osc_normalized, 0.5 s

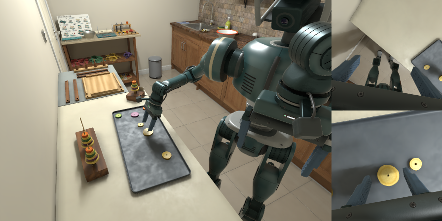R 253 -471 63, 33 -16 -93, -44 -90 0, 69. L 474 81 404, 0 0 -100, 0 -100 0, 110. Base. Camera 807 68 690, -65 -49 -57, -60 80 0

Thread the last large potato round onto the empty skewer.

[-0.001, -0.003, -0.240, -0.004, -0.004, 0.001, -0.14, 0.000, 0.000, 0.000, 0.000, 0.000, 0.000, -1.00, 0.000, 0.000, 0.000]
